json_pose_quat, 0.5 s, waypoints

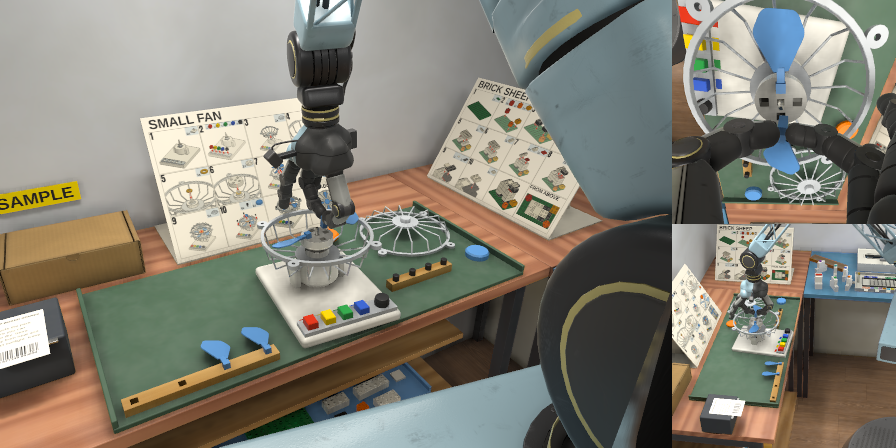R 732 -13 148, 3 -5 -100, 98 22 2, 5, tips 0 -16 157, 30 100 173, 0 12 159, -30 101 173. Camera -49 235 566, 84 -29 -46, -32 -95 1
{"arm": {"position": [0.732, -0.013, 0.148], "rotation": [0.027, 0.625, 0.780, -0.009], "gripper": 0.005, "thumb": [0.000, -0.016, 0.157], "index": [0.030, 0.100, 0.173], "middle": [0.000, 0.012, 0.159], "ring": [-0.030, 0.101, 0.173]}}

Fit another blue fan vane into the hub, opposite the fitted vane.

{"arm": {"position": [0.729, -0.014, 0.141], "rotation": [0.060, 0.605, 0.794, -0.011], "gripper": 0.000, "thumb": [0.000, -0.014, 0.156], "middle": [0.000, 0.008, 0.158], "ring": [-0.030, 0.100, 0.173]}}
